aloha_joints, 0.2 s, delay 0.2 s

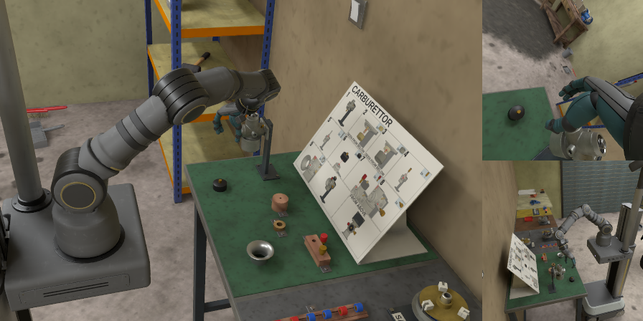R joints 8 45 46 80 8 65 -100, 446 270 174, 7 5 -100, -53 85 1, 51, tips 13 8 104, 20 71 105, 6 71 105. Torso joints 578. Base. Camera 89 -865 903, 27 78 -56, 95 -29 6
[0.148, 0.779, 0.801, 1.396, 0.143, 1.128, -1.741, 0.63, 0.013, 0.008, 0.104, 0.020, 0.071, 0.105, 0.006, 0.071, 0.105, 0.578, 0.000, 0.000, 0.000]

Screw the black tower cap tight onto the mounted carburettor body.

[0.115, 0.946, 0.729, 1.468, 0.073, 1.010, -1.824, 0.63, 0.013, 0.008, 0.104, 0.020, 0.072, 0.105, 0.006, 0.071, 0.105, 0.579, 0.000, 0.000, 0.000]
